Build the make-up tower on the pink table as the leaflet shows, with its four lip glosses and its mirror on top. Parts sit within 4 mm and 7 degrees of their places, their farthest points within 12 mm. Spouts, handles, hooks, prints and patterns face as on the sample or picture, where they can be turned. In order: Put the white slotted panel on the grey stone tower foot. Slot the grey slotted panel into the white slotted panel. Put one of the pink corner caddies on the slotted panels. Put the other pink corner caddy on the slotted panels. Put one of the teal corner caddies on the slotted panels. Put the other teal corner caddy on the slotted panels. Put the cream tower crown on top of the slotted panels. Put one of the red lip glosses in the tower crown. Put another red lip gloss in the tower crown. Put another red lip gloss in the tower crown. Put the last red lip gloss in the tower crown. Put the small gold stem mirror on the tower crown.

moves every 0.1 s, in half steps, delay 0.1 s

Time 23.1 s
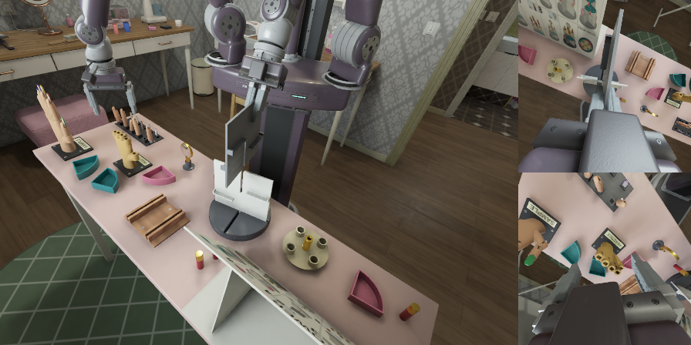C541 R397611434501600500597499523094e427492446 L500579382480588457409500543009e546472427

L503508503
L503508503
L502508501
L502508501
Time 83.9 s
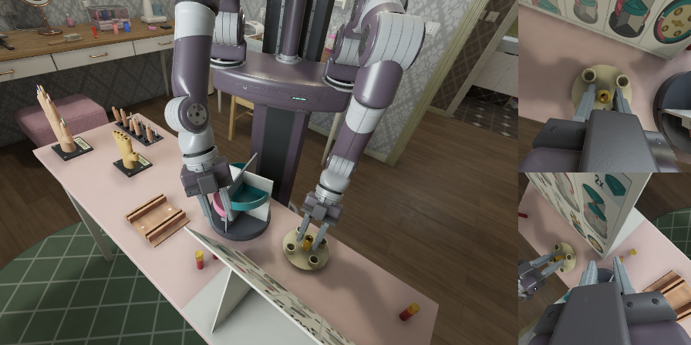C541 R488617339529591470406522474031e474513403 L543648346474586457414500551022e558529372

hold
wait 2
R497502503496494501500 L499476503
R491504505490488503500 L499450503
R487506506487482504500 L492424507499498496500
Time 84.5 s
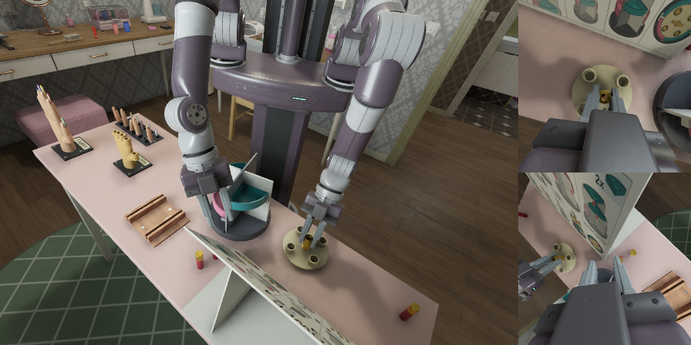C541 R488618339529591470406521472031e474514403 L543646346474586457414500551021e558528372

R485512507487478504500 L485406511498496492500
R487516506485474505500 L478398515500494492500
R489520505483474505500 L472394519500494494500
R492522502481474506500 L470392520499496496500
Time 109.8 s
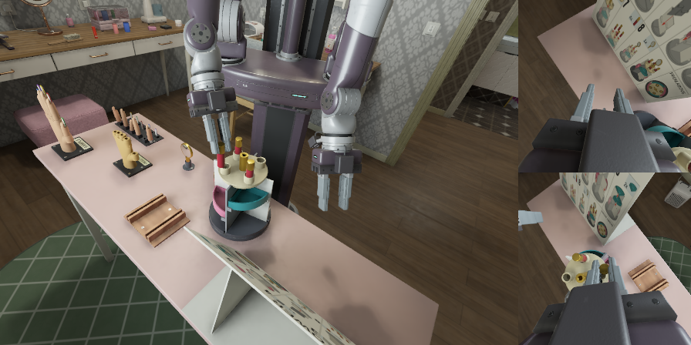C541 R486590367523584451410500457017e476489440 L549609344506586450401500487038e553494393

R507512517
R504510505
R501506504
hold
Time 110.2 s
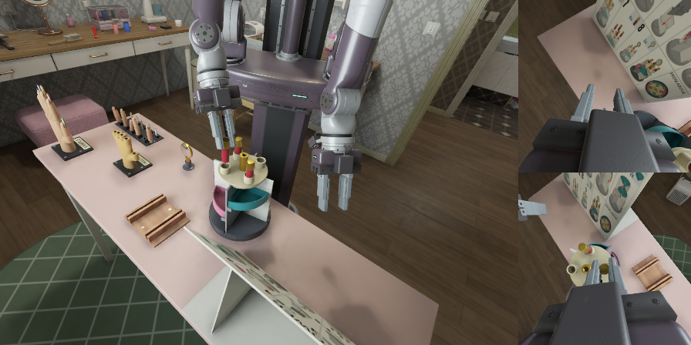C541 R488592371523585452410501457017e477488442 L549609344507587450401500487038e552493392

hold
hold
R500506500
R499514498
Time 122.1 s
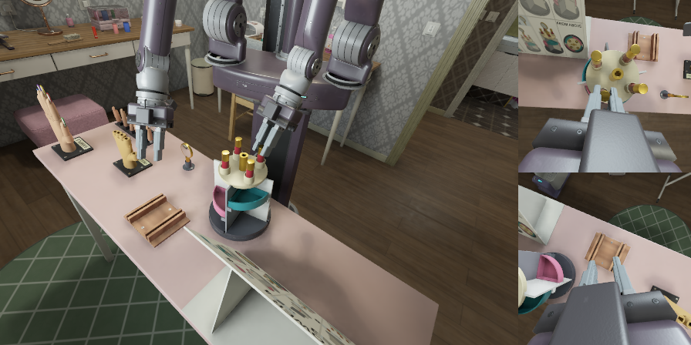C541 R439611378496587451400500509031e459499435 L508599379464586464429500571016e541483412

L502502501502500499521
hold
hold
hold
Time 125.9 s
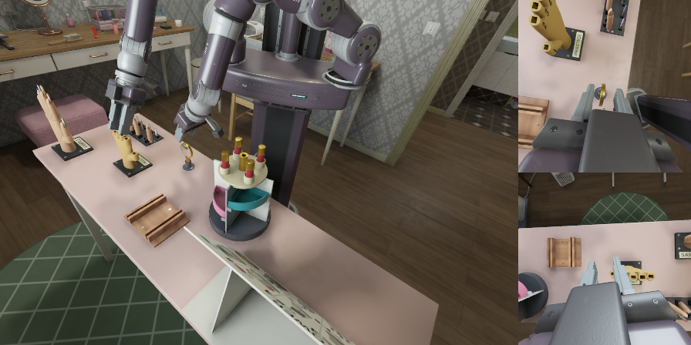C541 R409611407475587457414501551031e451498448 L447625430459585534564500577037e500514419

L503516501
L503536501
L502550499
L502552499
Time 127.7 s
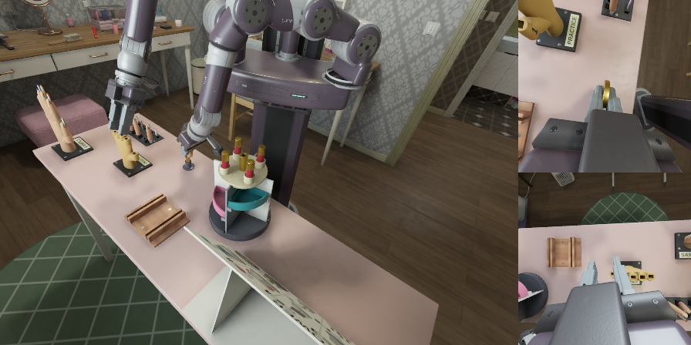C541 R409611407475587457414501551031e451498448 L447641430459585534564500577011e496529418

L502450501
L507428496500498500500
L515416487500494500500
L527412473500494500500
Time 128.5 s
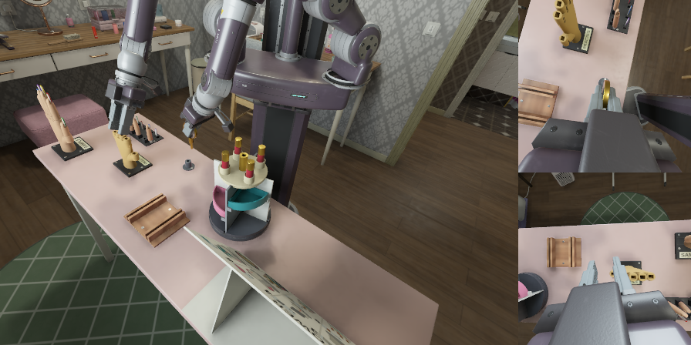C541 R409611407475587457414501551031e451498448 L455614422457585530558501581011e508503415

L552424446501494498500
L556426443501494497500
L558430442499492498500
L559434440500492500500
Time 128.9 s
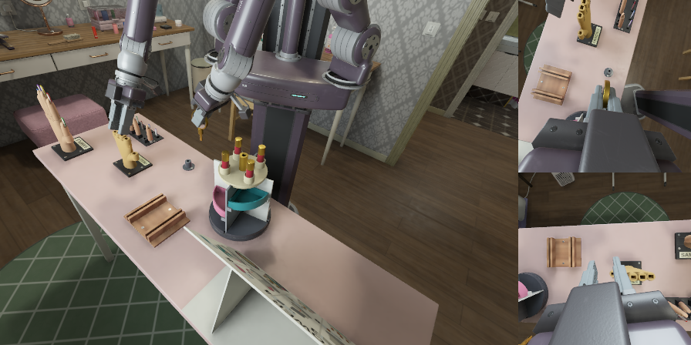C541 R409611407475587457414501551031e450498448 L465598410455585528554500584011e522489411

L561436439500492500500
L562438437500492500500
L562440437500494500500
L565448432500494500500
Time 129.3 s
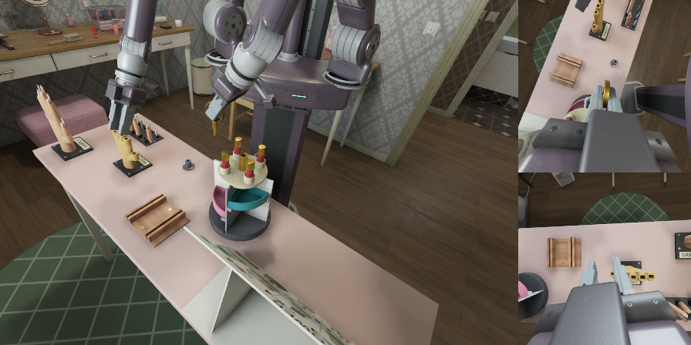C541 R409611407475587457414501551031e450498448 L478584397453585525549501587011e536480410

L569460431501492497500
L564480434502492499500
L554500444500494500500
L537516464
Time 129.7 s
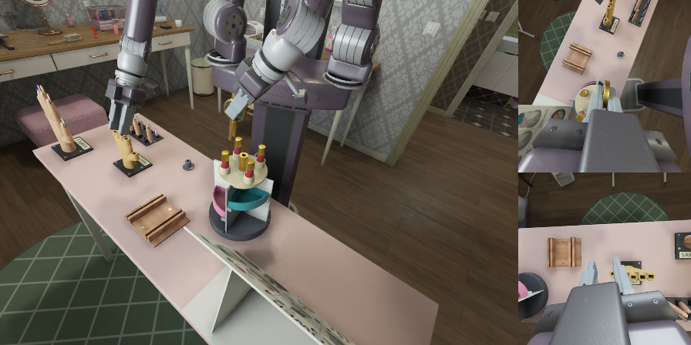C541 R409611407475587457414501551031e450498448 L491576383452584523544500590011e546477407

L523522480
L510518491500498500500
L504510499
L502504501
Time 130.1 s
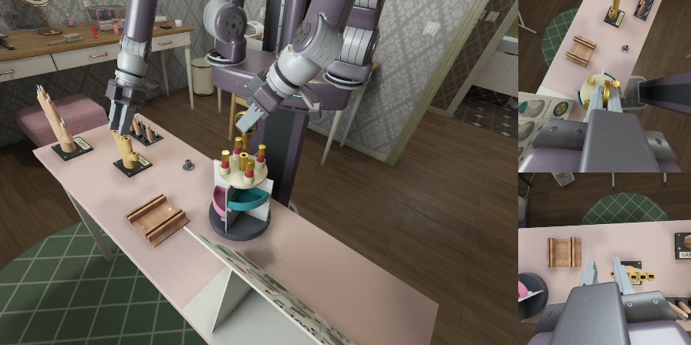C541 R409611406475587457414501551031e450498448 L496580377452584523542500591011e547479402

hold
hold
L504508501498500501500
L506516500498500499500
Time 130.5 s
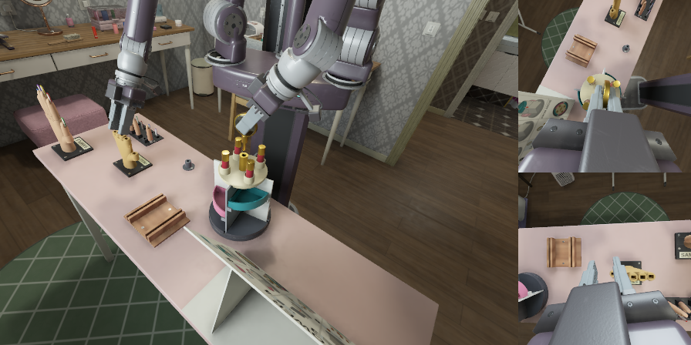C541 R409611407475587457414501551031e450498448 L496580377451585523542500591011e547479402

L504514501
L502510501
L502510501
L503510503
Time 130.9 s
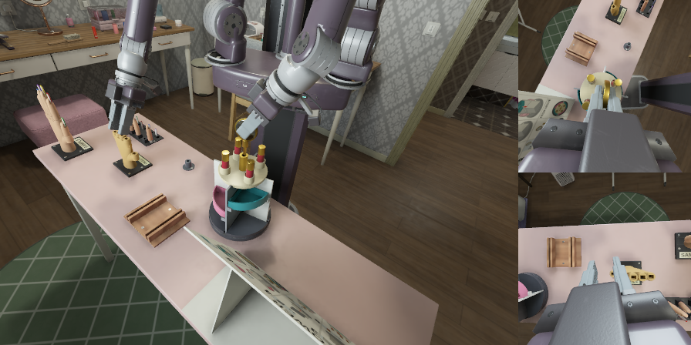C541 R409611406475587457414501551031e450498448 L496584376452585522542501591011e546481400

L503508503
L503508501
hold
hold
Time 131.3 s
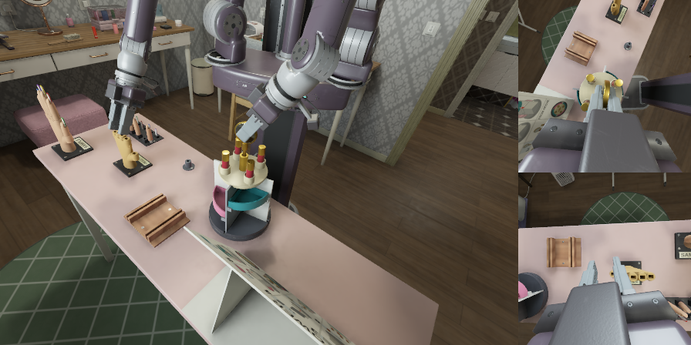C541 R409611407475587457414501551031e450498448 L496586377452585522542501591011e546482399

hold
L503508503
L504518505
L504524505
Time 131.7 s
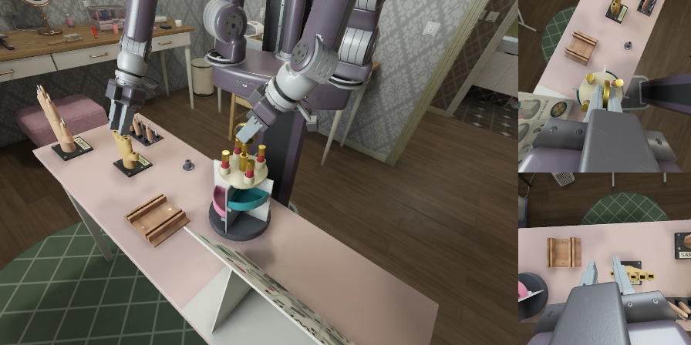C541 R409611407475587457414501551031e450498448 L496587377452585522542501591011e546482399

L503524503
L503516503
hold
hold
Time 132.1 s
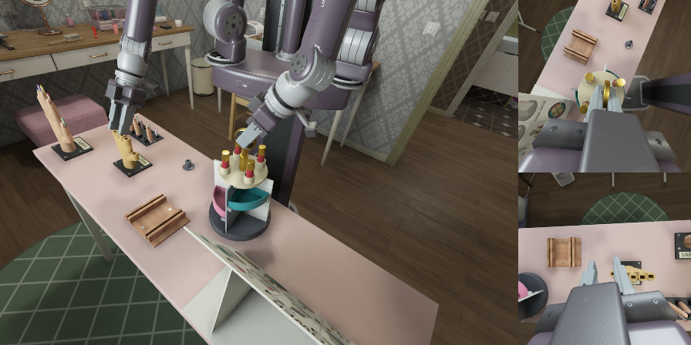C541 R409611407475587457414501551031e450498448 L496590377451585522542501591011e544484397

hold
L503502503502500499521
L503498503
hold
hold
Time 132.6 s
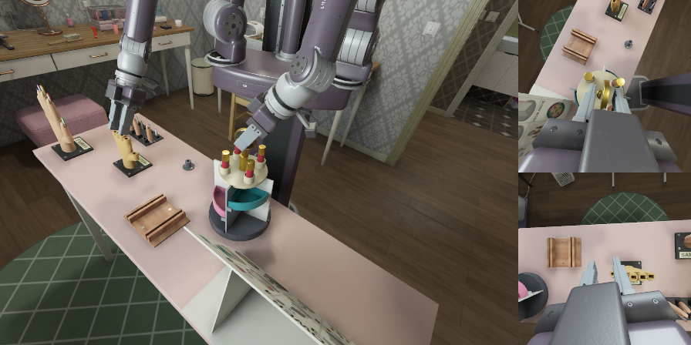C541 R409611406475587457414501551031e450498448 L497590377452585522542500591032e544484397

hold
hold
L502476501
L505450503
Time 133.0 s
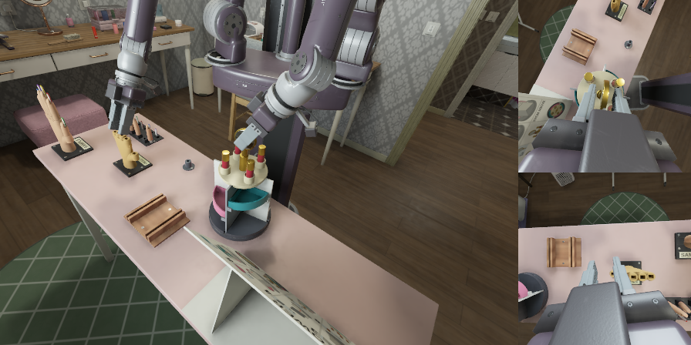C541 R409611407475587457414501551031e450498448 L496590377452585522542500591032e544484397

L515430514
L530424530
L553442551
L571466566500500500500
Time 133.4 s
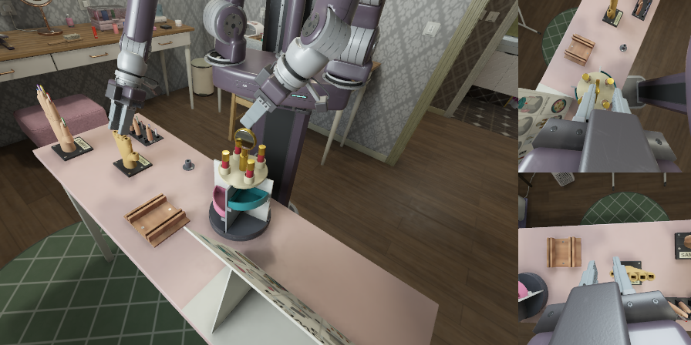C541 R409611407475587457414501551031e450498448 L501575381451585522542501591032e550476406

L571484566
L562494558502500499540
L548498546501502497540
L533500534501502497540e518496530
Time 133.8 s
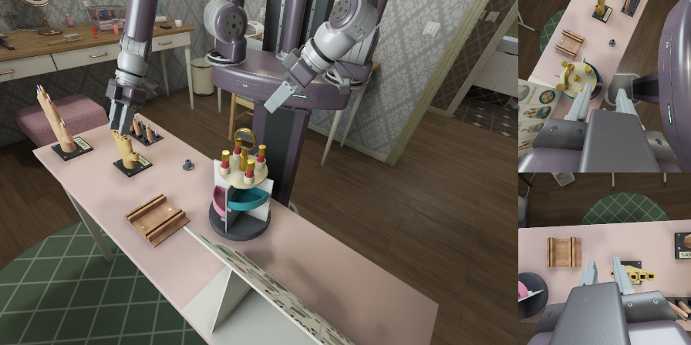C541 R409611407475587457414501551031e450498448 L514572394451585521541501591062e560469418

L521502521500500500522e512500519
L514500512500500500500e508502512
Le503500503
hold
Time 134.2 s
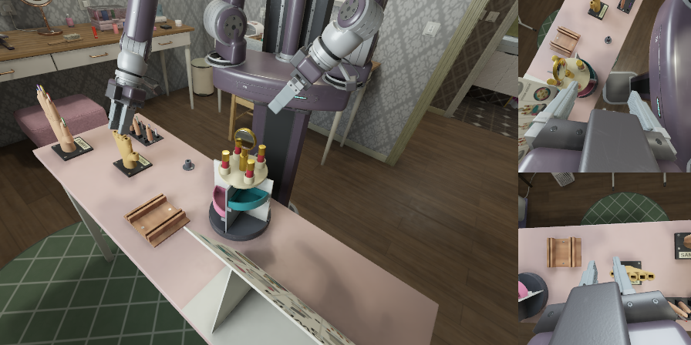C541 R409611407475587457414501551031e451498448 L518572398451585521542501591094e563469423

hold
hold
hold
hold
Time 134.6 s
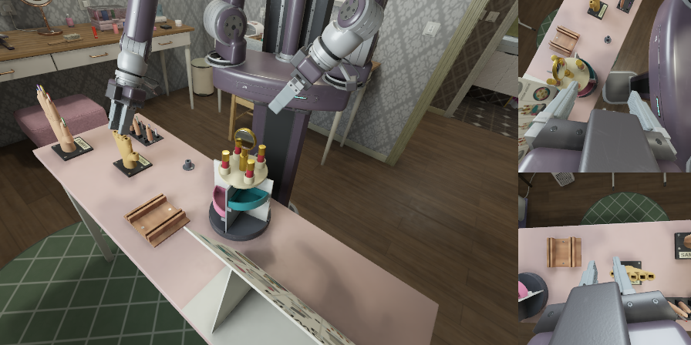C541 R409611407475587457414501551031e451498448 L518572398452585521542501591094e563469423

hold
hold
hold
hold
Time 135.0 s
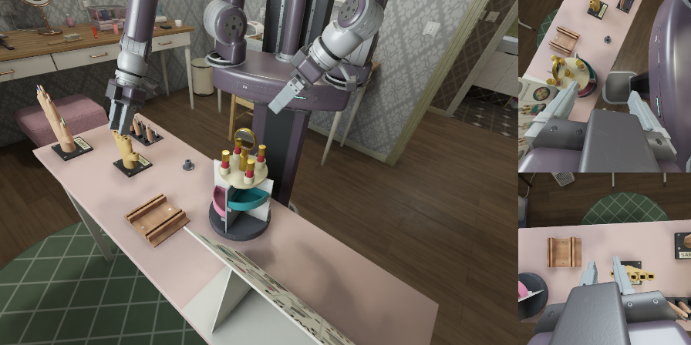C541 R409611407475587457414501551031e451498448 L518572398452585521542501591094e563469423

hold
hold
hold
hold
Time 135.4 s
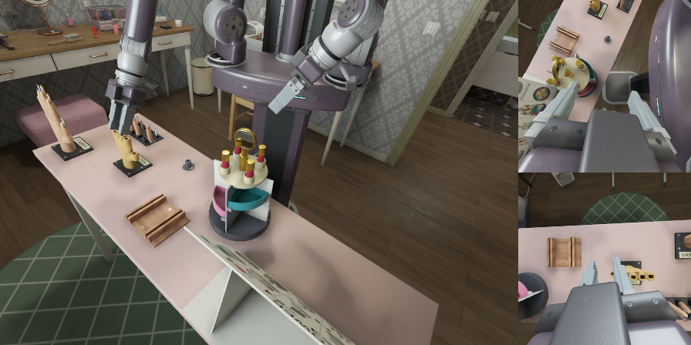C541 R409611407475587457414501551031e451498448 L518572398452585521542501591094e563469423

done
